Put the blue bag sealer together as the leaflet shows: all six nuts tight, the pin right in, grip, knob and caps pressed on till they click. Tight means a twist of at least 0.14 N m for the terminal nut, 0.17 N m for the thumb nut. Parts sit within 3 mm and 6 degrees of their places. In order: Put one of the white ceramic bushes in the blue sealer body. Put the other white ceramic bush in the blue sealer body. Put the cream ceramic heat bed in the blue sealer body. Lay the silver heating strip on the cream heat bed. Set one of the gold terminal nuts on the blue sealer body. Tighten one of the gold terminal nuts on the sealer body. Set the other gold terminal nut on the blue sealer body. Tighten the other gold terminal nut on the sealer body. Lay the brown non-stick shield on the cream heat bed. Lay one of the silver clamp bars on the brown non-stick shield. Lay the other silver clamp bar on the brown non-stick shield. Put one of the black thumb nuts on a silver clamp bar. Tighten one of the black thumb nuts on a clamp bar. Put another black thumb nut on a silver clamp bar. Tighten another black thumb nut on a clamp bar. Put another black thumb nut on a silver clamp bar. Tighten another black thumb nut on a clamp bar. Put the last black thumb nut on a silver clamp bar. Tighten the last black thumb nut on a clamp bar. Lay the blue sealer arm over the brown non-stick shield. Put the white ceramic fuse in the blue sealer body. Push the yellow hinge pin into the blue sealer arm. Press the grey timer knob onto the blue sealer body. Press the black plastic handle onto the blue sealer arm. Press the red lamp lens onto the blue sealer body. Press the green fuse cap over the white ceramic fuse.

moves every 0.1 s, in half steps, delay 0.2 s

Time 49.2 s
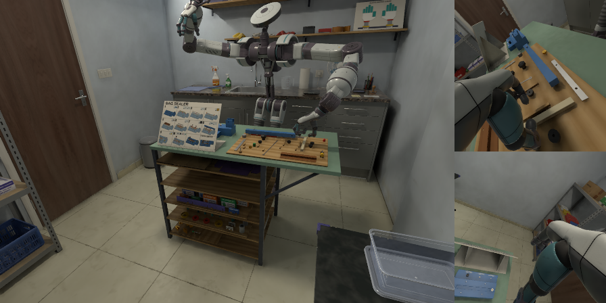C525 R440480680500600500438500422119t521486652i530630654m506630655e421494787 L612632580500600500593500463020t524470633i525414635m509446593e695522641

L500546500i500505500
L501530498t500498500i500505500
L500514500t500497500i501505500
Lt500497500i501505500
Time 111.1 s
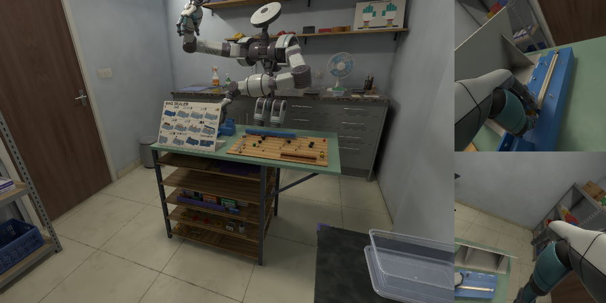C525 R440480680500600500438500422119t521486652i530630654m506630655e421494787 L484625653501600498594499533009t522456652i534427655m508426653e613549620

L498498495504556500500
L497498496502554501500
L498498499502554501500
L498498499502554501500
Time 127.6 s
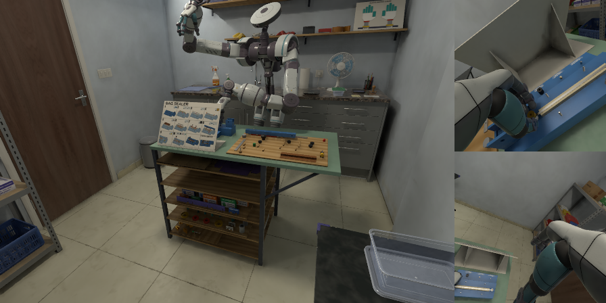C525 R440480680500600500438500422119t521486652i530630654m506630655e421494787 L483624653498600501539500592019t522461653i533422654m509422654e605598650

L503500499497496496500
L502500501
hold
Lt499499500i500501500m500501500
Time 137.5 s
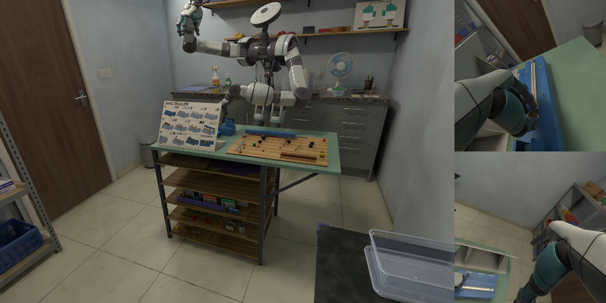C525 R440480680500600500438500422119t521486652i530630654m506630655e421494787 L483624653501600501600499502016t522460653i534423654m508423654e620588640

L500504504496418500500
L498502504496446500500t500501501
L499502502496476498500t499501500i500499500m500499500
Lt499501500
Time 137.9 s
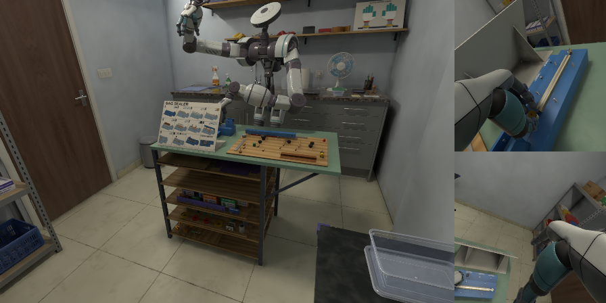C525 R440480680500600500438500422119t521486652i530630654m506630655e421494787 L483624653500600501579500561017t522461653i534424654m508423654e615600651

Lm501499500
hold
hold
Lt500499500i500501500m500502500
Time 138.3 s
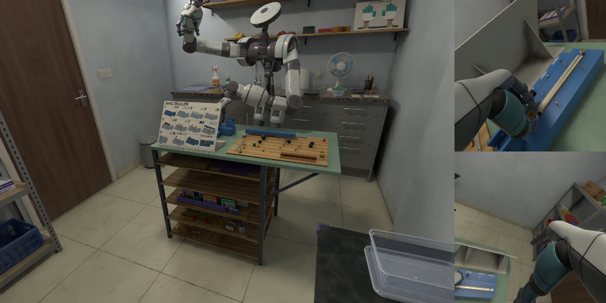C525 R440480680500600500438500422119t521486652i530630654m506630655e421494787 L483624653500600500572500569019t522462653i534423654m509422654e612602653

Lt500496500i500503500m500504500
hold
Lt500496500i500504500m500504500
Lt500502500i500504500m500501500
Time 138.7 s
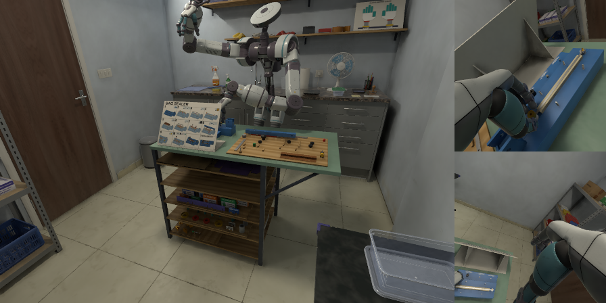C525 R440480680500600500438500422119t521486652i530630654m506630655e421494787 L483624653500600500572500569016t522461653i534424654m509424654e612602653

Li500501500m500499500
L500500500t500496499m500502499
Lt500490498i499502499m499504499
L500500500500504500500t500492498i499502499
L500500500500516500500
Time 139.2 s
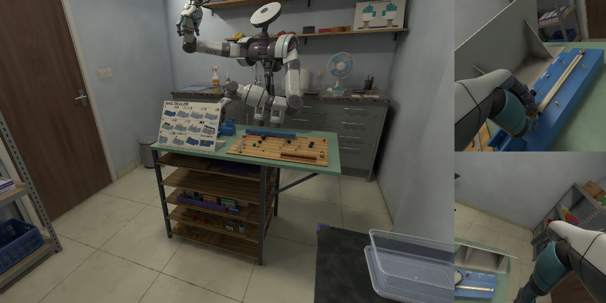C525 R440480680500600500438500422119t521486652i530630654m506630655e421494787 L483624653500600500572500569012t522459653i534426654m509426654e612602653

L501502498500534500500t501493498i499503499m500503498
L501500498500552500500t501492498i499504499m500504498
L502500496502566501500t500490498m500504498
L502500496502574501500t500489497i500505498m500505498
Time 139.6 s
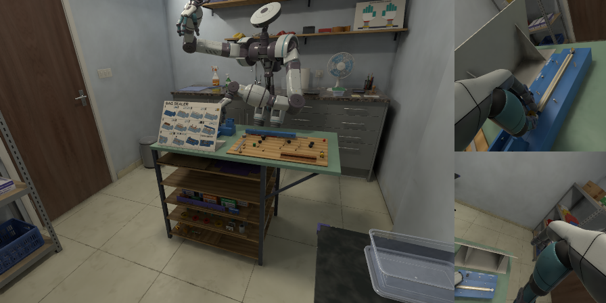C525 R440480680500600500438500422119t521486652i530630654m506630655e421494787 L483624653501600499583500555010t522458653i533427654m509427654e615600651

L500500496502576501500t500488496
L499500497504576500500t499489496i499505498
L499498497504574500500t499488497i499505499m500506498
L497500496504574502500
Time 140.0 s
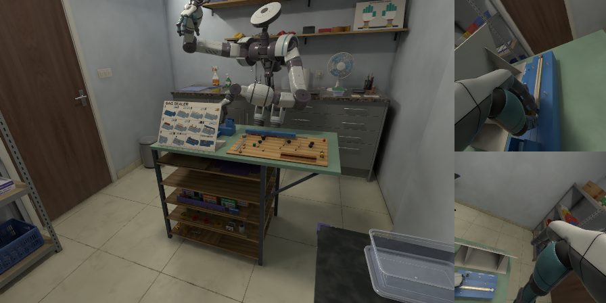C525 R440480680500600500438500422119t521486652i530630654m506630655e421494787 L484624653501600498600499505009t523457653i534428654m509427654e621591642

L499500497502576501500
L498500499503578499500
L498500499503576499500
L498502499503572499500
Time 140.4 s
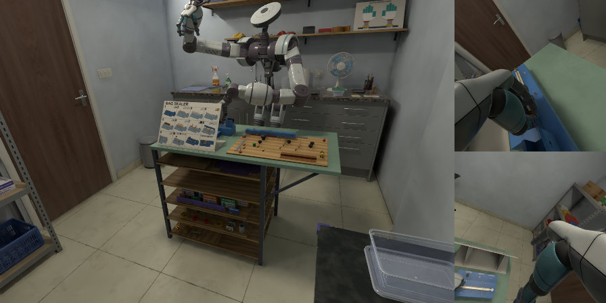C525 R440480680500600500438500422119t521486652i530630654m506630655e421494787 L484624653500600498587499452008t523456653i534428654m509427654e618582636

L498502499503562499500
L497502501501536498500
hold
hold
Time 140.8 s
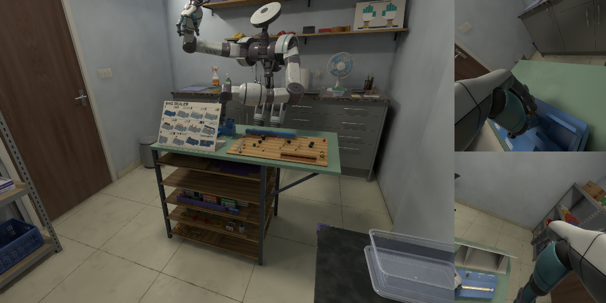C525 R440480680500600500438500422119t521486652i530630654m506630655e421494787 L484624652499600500555500417008t523457653i534428654m509428654e607578634

L500502500501500498500t498488496
L500502500501496498500t498492498i499503499m500503499
L499502502503482499500t500498500i500501500m500501500
L500500500502464501500t500501500i500499500m500499500
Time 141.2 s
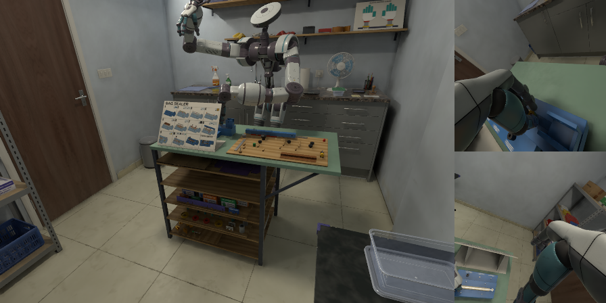C525 R440480680500600500438500422119t521486652i530630654m506630655e421494787 L484624652500600500554500416008t523457653i534428654m509428654e605577634

L500500500502444501500
L502500501503430504500t500500499i500499500m500499500
L502502501503422504500t501500500i500499500m500499500
L502500501502416505500t501502500i500496500m500496500
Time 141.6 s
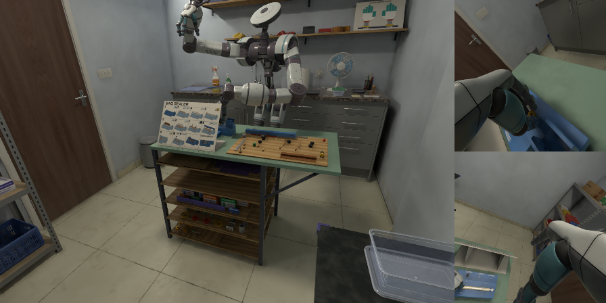C525 R440480680500600500438500422119t521486652i530630654m506630655e421494787 L483624652501600501578500437012t522459654i534426654m509426654e611579634

L502500501501414507500t501503500
L502500501501414507500
L501500503501414507500t499501500
L502502505498412508500
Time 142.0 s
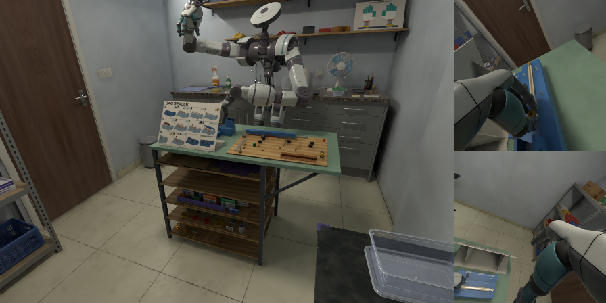C525 R440480680500600500438500422119t521486652i530630654m506630655e421494787 L484624652497600503600503493018t523461653i534423654m509423654e622585638

L502502505496408507500
L500502504496406507500t499500500
L497502505496416505500e444562568
L498502504495432502500
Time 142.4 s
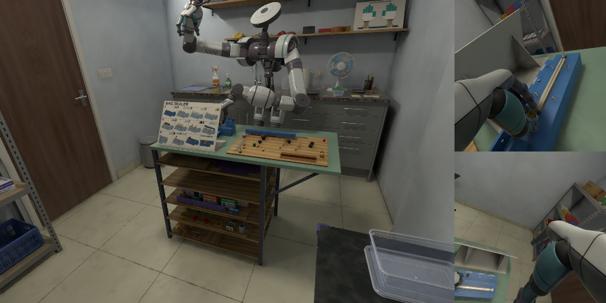C525 R440480680500600500438500422119t521486652i530630654m506630655e421494787 L484625653491600500583508555019t522462654i534422654m509422654e623599650

L499500502496462500500
L501502503496486498500
hold
hold
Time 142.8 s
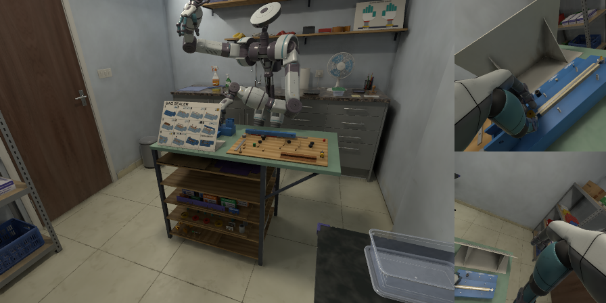C525 R440480680500600500438500422119t521486652i530630654m506630655e421494787 L484625653489599495555510583019t522462653i534422654m509422654e614609661

L501500498
hold
hold
L499500497
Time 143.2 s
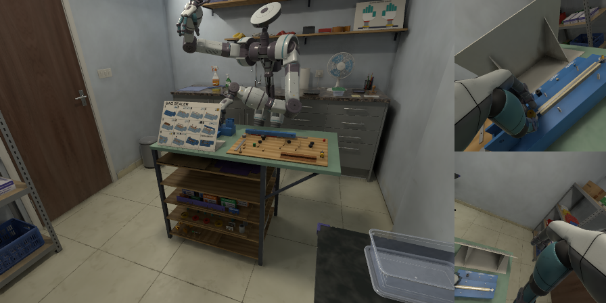C525 R440480680500600500438500422119t521486652i530630654m506630655e421494787 L484625653490599494555510583019t522462653i534422654m509422654e613609661

hold
hold
hold
Lt500497500i500501500m500502500
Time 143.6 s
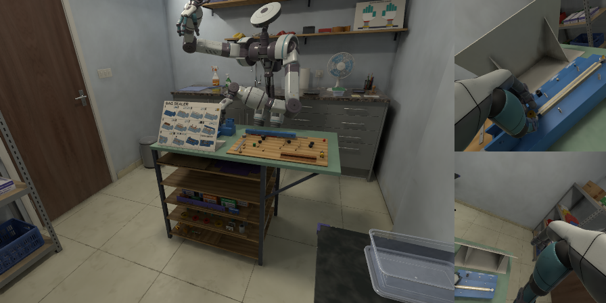C525 R440480680500600500438500422119t521486652i530630654m506630655e421494787 L484625653490599494555510583019t522462653i534422654m509422654e613609661

Lt500494500i500504500m500505500
Li500504500
Lt500499500i500505500m500505500
Li500505500m500501500
Lt500497499i499500500
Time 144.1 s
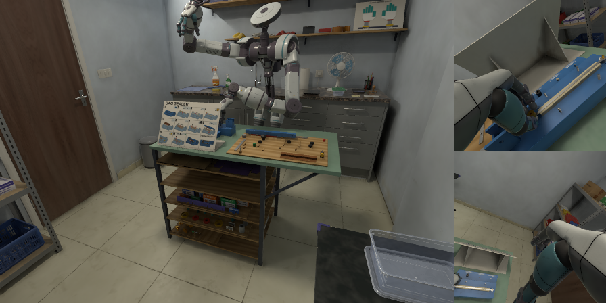C525 R440480680500600500438500422119t521486652i530630654m506630655e421494787 L484625653490599494555510583013t522459654i534426654m509426655e613609661

Lt501484495i498504498m500506497
Lt502475492i498508496m499510495
L500500500500504500500i499510496m499510495
L501498498500516500500t503474491i498511496m499511495
L501498498500532500500t504472489i497513495m499512494
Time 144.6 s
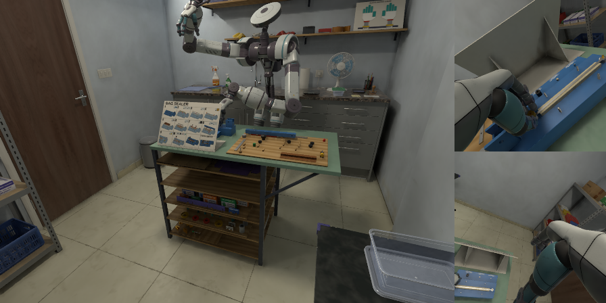C525 R440480680500600500438500422119t521486652i530630654m506630655e421494787 L484625653490599494555510583009t521457653i533427654m509428654e613609661

L500498496500552500500t504469488i497515495m499513494e550462453
L501498494501566503500
L501496494501572503500i497516494m500511495
L498498495502570501500t500470488i497515494m501509496
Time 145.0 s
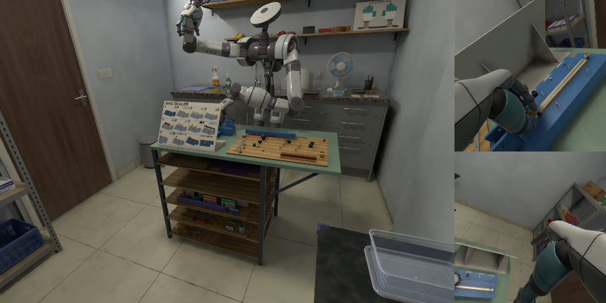C525 R440480680500600500438500422119t521486652i530630654m506630655e421494787 L484625653490599496572510569007t523456653i534427654m508430653e619605656

L498498495504566502500
L497498496504556502500t497471488
L496498498501532503500
hold
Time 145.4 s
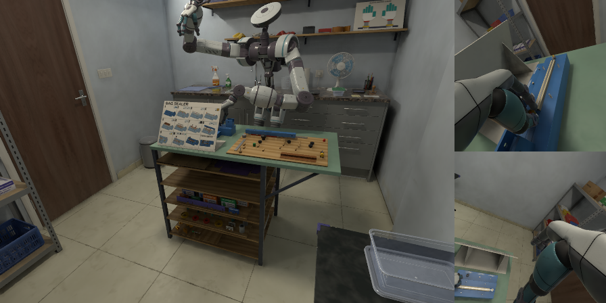C525 R440480680500600500438500422119t521486652i530630654m506630655e421494787 L484625652490599501596510525005t526455653i534427655m508431653e628593644

L497498501502502501500
hold
Lt496472488
L497500501501506503500
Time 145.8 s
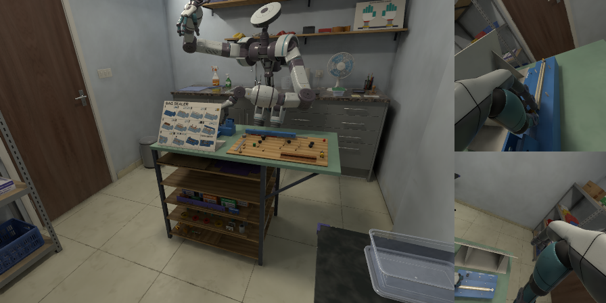C525 R440480680500600500438500422119t521486652i530630654m506630655e421494787 L484625652490599503599510512005t526455653i535426655m509431653e628590642

L497498501500524500500
L496498500500542500500t495471487m500508496
L496498500502552501500t494475490i496515494m500507497
L496498500502556501500t493479491i497513495m500505498
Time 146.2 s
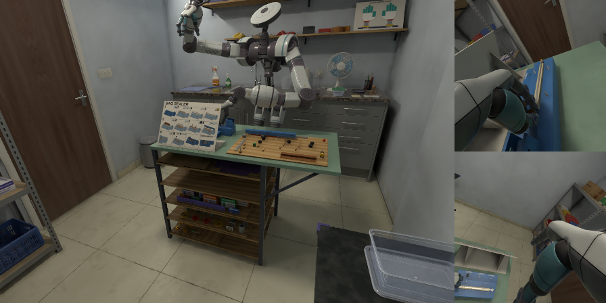C525 R440480680500600500438500422119t521486652i530630654m506630655e421494787 L484625652490599504599510505005t526454653i535426655m509431653e628588640

L496498500502560501500t494476490i497515494m500506497
L497498501500560500500t494473488i497516494m500508496
L497498501501560498500t495471488m500509496
L497498501503554499500i496516494
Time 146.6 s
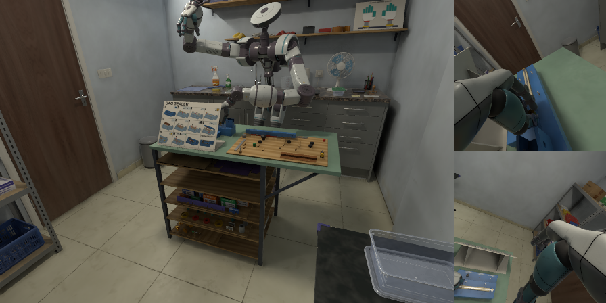C525 R440480680500600500438500422119t521486652i530630654m506630655e421494787 L484625652492599508593510465006t524455653i535427654m508430653e624581635

L498498504503532499500
Lt495472488
L500498504
L500498504500502500500
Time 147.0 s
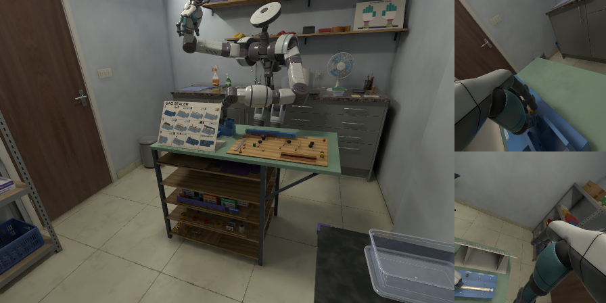C525 R440480680500600500438500422119t521486652i530630654m506630655e421494787 L484625652495599511576510436006t524455653i535427655m508431653e615579634

hold
hold
L500498504500518500500
L498498504500536500500
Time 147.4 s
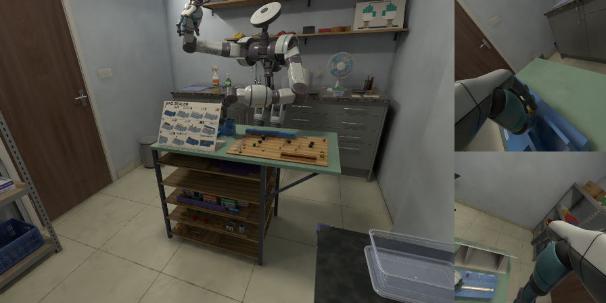C525 R440480680500600500438500422119t521486652i530630654m506630655e421494787 L484625652496599511576510435006t524455653i535426655m508431653e615579634

L498498504501546498500
L500498504501544498500
L501500507501528498500t501474489i496519492m500506497
Lt510478492i495522491m500505498
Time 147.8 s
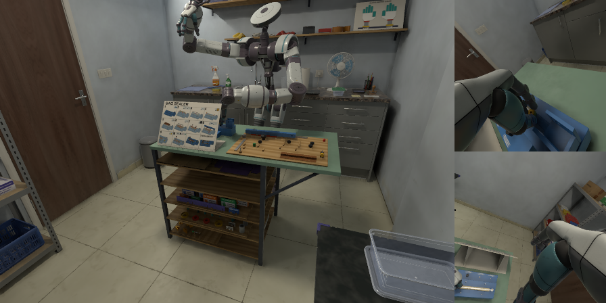C525 R440480680500600500438500422119t521486652i530630654m506630655e421494787 L483625651497599511561510421004t518453652i535425655m508432653e608577634

L508500502t514483494i497516494m499510495
Lt513488496i498512496m498514492
L501500498500500500500t512491498i498511497m498514493
Li497511496
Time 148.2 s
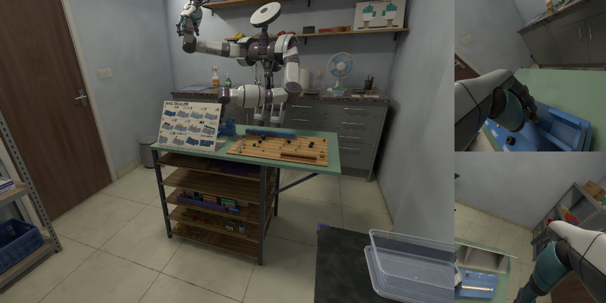C525 R440480681500600500438500422119t521486652i530630654m506630655e421494788 L482624653499599512551511415000t511437645i533431653m509429655e603577634

Lt511490497i497512496m499516492
L505502498t511489496i497513495
L500500500500500500500m500517491
hold
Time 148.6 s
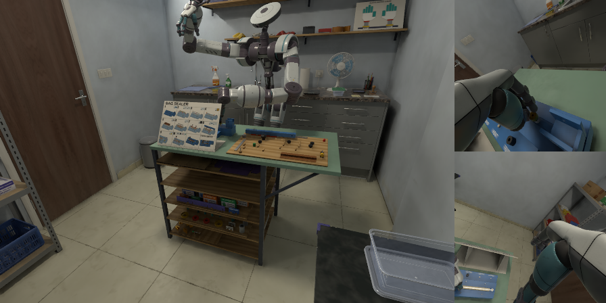C525 R440480680500600500438500422119t521486652i530630654m506630655e421494787 L482624653498599512551511415000t512437646i533431654m508428656e603577634

Lt511490496
Lt509495498i499506498m498515493
Lt508497498m497514493
Lt508496497
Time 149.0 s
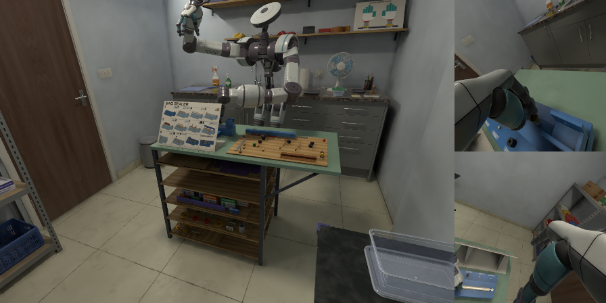C525 R440480681500600500438500422119t521486652i530630654m506630655e421494787 L482623653498599512551511415000t516436646i532437652m511427657e602577634

Lt508498498i500503498m498512494
Lt507509502i501497500m499504497
Lt505522505i501488502m500495499
Lt504527506i502486503m500491500
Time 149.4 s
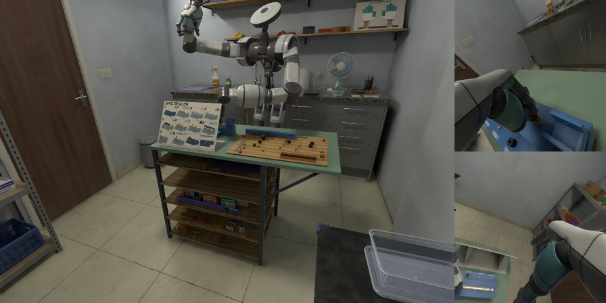C525 R440480680500600500438500422119t521486652i530630654m506630655e421494787 L482623653498599512551511415000t516437645i532437652m509428656e602577634

Lt504528507i501489502m500492501
Lt502525507i500495501m500496501
L504510495t502524508
Lt502525508m500501499
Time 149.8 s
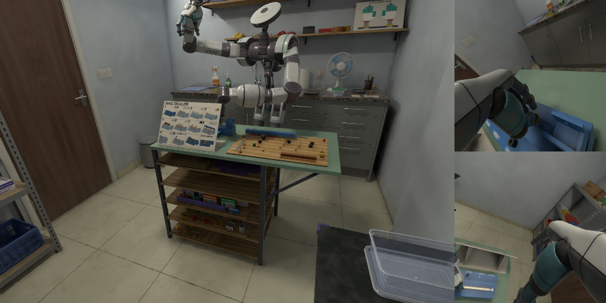C525 R440480681500600500438500422119t521486652i530630654m506630655e421494787 L482623653498599512551512415007t521449647i534424654m508421656e602577634

Lt502525508
Lt502525507
Lt503526507
Lt503527506m501501500
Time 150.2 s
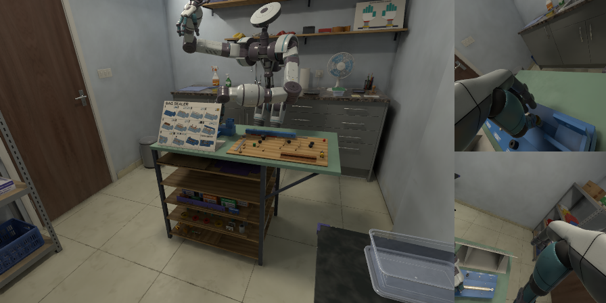C525 R440480681500600500438500422119t521486652i530630654m506630655e421494788 L481622654498599512551512415010t522452650i534422655m508421655e602576634

Lt503528506
L512522490499492497500t503531505
L518526486499474497500t503532505
L523528485497452496500t503534505
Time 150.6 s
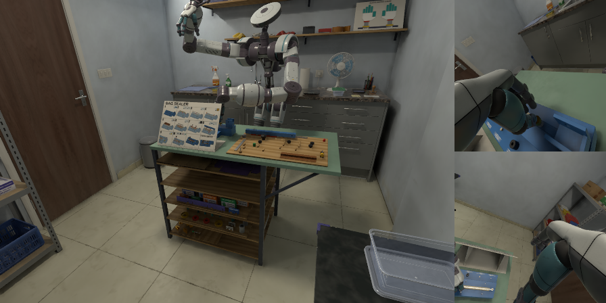C525 R440480681500600500438500422119t521486652i530630654m506630655e421494787 L481621654498599512551512415009t522452652i534422655m509422655e602576634

L525528486497432496500t503537505
L524528487499422497500t504541505
L523528489500420500500t505544505
L523528494498420499500t506548505e575550533
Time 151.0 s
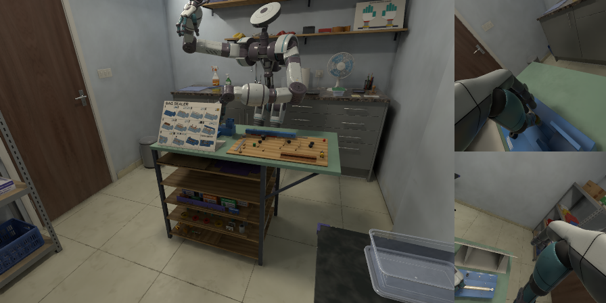C525 R439480681500600500438500422119t521486652i530630654m506630655e421494788 L482622653495599510575510434007t520449651i534422655m509422655e612578634

L524530496499420497500t506551505e558562544
L523530498499420497500t506554504e543562548
L522532500498420499500e527564553
L515530505498418499500t503525501
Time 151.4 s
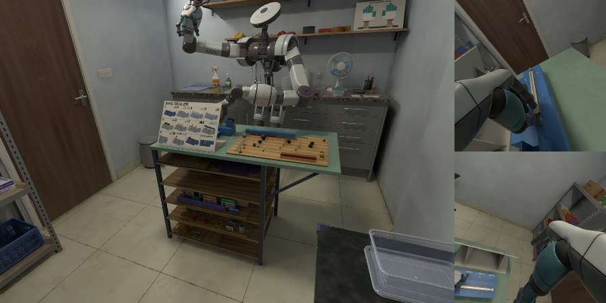C525 R440481680500600500438500422119t521486652i530630654m506630655e421494787 L482622651491599506599510487006t521449650i534422655m509422655e625586638

L513508497495414502500t498508500
L508506502495412502500t495479499
L503506504496414500500t495474498
L499504502496430500500t496478497
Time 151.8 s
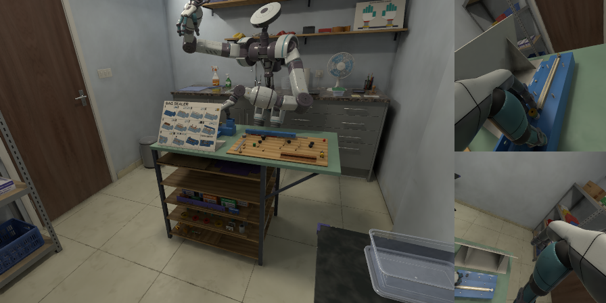C525 R440480680500600500438500422119t521486652i530630654m506630655e421494787 L486626651490600501589509545048t526491655i534422655m509422655e626600650

L499502502496460498500t499488498i500501499
L501502503496486498500
Lt500498500
hold
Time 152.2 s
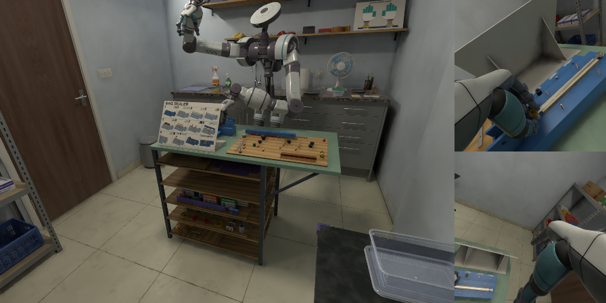C525 R440480681500600500438500422119t521486652i530630654m506630655e421494787 L486626651491599495559509580022t522464653i534422655m509422655e616610663

hold
hold
L499504502e501496494
Le500496496
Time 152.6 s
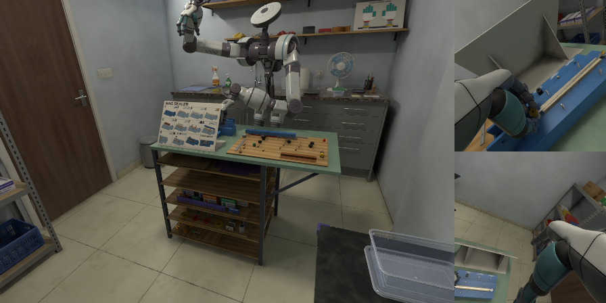C525 R440480680500600500438500422119t521486652i530630654m506630655e421494787 L486626651491599494558510581020t522463653i534422654m509422655e616611663

hold
hold
hold
Lt500499500m500502499
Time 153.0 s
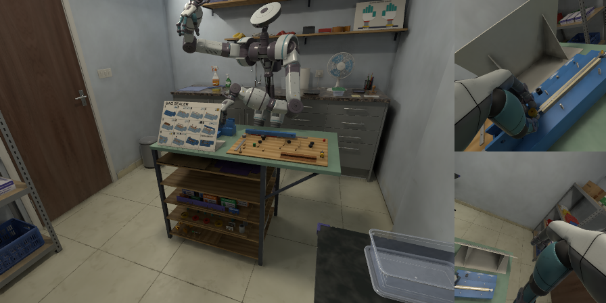C525 R440480680500600500438500422119t521486652i530630654m506630655e421494787 L486627651491599494558510581020t522463653i534422654m509422655e616610662

L500502500t500496500i500503500m500506499
Lt500495500
Lt500495500i500503500m500505500
Lt500501500i500498500m500504500
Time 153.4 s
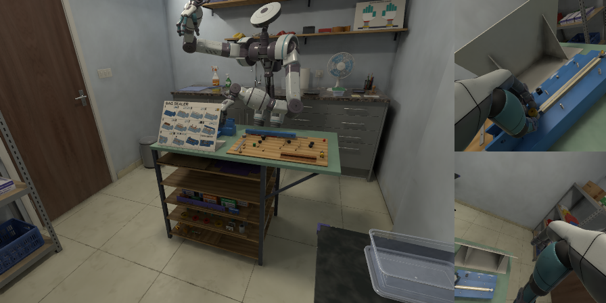C525 R440480680500600500438500422119t521486652i530630654m506630655e421494787 L486627651491599494558510581015t522460653i534423654m509426654e616610662

Lm500505500
Lm500505500
Lm500505500
Lt500490497i499504499m499503498
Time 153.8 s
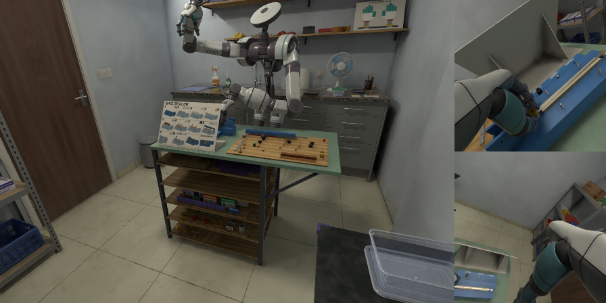C525 R440480680500600500438500422119t521486652i530630654m506630655e421494787 L486627651491599494558510581013t522460653i534422654m509432654e616610662

Lt500499500i499500500m500501500
Li500503501m500500501
Lt501491498i500503499m500503499
Lt502479493i499509497m499509495
hold
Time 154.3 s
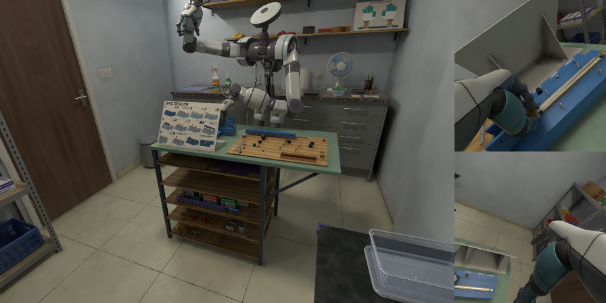C525 R440480680500600500438500422119t521486652i530630654m506630655e421494787 L486627651491599494558510581010t521459653i533423655m509435654e616610662

Lt503483494m499504498
L498498499500512500500t504482494i498510497m499503499
L498498499500528500500t504479492i498512496m499504498
L496498498502546501500t505476491i498514495m500505497
